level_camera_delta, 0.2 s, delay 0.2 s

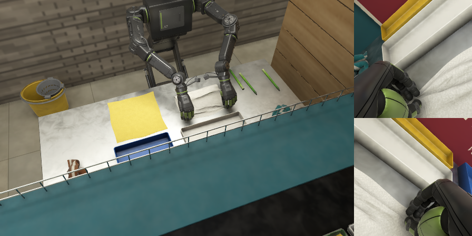R 38 1291 1083, 2 100 -3, 34 -4 -94, 3, tips 16 41 121, 21 57 124, 4 61 124, -12 58 122, -28 60 109. L 246 1291 1162, 1 100 -3, -34 3 94, 5, tips 16 -40 122, 20 -59 123, 4 -60 124, -13 -58 121, -28 -60 109. Base. Camera 2164, -2 77 64, 100 2 0

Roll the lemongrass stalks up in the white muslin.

R499507501501500501515t499489503i501507502m500503502r500506500l501506500 L500506501501500500514t499510503i501495502m500496502r500494500l501495500 B500500500
